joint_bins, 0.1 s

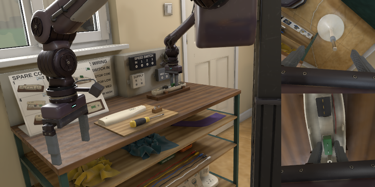R joints 81 77 -122 66 -52 13 25, 372 -614 806, 0 0 -100, 86 -51 0, 29. L joints -34 102 9 101 -63 5 107, 382 480 913, 0 0 -100, 0 100 0, 110. Torso joints 778. Base. Camera 17 939 1182, 34 -90 -26, -94 -33 -8

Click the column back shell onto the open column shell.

133 131 130 131 122 126 125 67 128 128 128 128 128 128 128 255 128 128 128 128
